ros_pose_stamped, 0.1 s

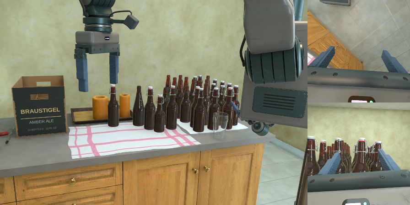R 236 -666 206, 63 -63 45, -74 -66 11, 87. L 450 378 460, 0 0 -100, 0 100 0, 110. Camera 56 893 577, 42 -87 -25, -90 -44 3
right_pose: {position: {x: 0.2363, y: -0.6663, z: 0.2062}, orientation: {x: 0.496, y: -0.171, z: 0.764, w: 0.375}}
right_gripper: {position: 0.0870}
left_pose: {position: {x: 0.4500, y: 0.3776, z: 0.4599}, orientation: {x: 0.000, y: -1.000, z: -0.001, w: 0.000}}
left_gripper: {position: 0.1100}

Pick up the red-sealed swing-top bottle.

right_pose: {position: {x: 0.2452, y: -0.6984, z: 0.1792}, orientation: {x: 0.511, y: -0.242, z: 0.740, w: 0.363}}
left_pose: {position: {x: 0.4502, y: 0.3777, z: 0.4597}, orientation: {x: 0.000, y: -1.000, z: -0.001, w: 0.000}}
